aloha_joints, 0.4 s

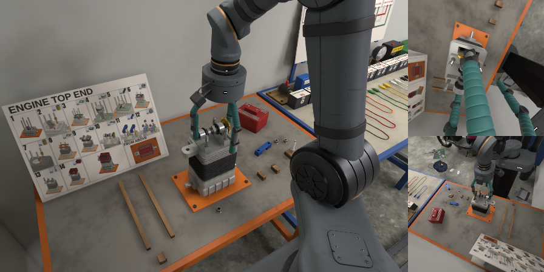R joints 38 -41 13 117 -15 59 16, 483 -73 221, 0 1 -100, -48 -88 -1, 108. Torso joints 789. Base. Camera 36 242 684, 65 -39 -65, -50 -87 2
[0.656, -0.719, 0.222, 2.045, -0.257, 1.022, 0.284, 0.85, 0.789, 0.000, 0.000, 0.000]

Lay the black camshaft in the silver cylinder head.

[0.651, -0.717, 0.237, 2.054, -0.260, 0.995, 0.311, 0.77, 0.790, 0.000, 0.000, 0.000]
